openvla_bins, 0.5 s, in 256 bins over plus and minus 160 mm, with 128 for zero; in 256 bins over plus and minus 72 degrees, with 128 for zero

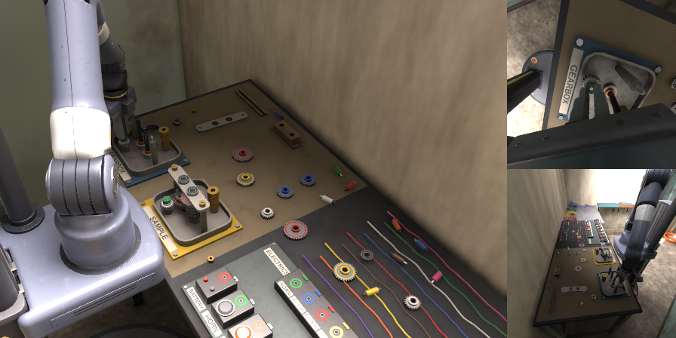R -357 -100 1404, -2 74 67, 39 -61 69, 11. Base. Camera 939, 1 -75 -67

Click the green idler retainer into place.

128 134 134 128 128 128 25 128 128 128
